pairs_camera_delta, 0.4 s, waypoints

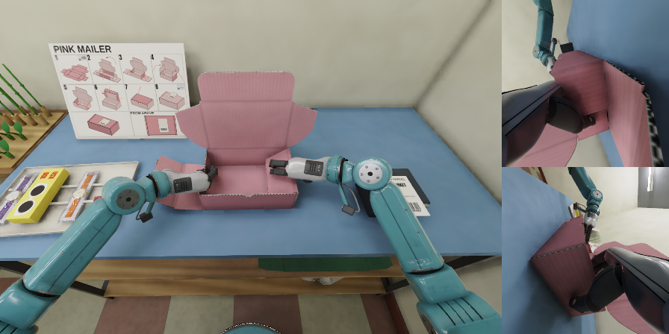R 96 17 581, -29 8 95, -93 -25 -26, 51, tips 15 14 125, 22 81 126, 4 79 126. L -128 13 590, 15 -32 94, -99 -4 14, 0, tips 16 -40 124, 22 -51 125, 5 -52 125. Base. Head 0 50. Camera 503, 0 -64 -76

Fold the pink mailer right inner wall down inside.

R: position x=+0 y=+1 z=+2 rotation rx=-0.1 ry=+1.4 rz=-1.5 grip=-6 thumb thumb_x=+0 thumb_y=+4 thumb_z=+0 index index_x=-1 index_y=-1 index_z=+0 middle middle_x=+0 middle_y=-5 middle_z=+0 | L: position x=+0 y=+6 z=+5 rotation rx=+1.9 ry=+0.2 rz=+0.6 thumb thumb_x=+3 thumb_y=-30 thumb_z=-15 index index_x=-2 index_y=+20 index_z=-10 middle middle_x=+0 middle_y=+9 middle_z=-5 | base forward=+0 left=+0 turn_left=+0.0 | head pan=+0.1 tilt=+0.0
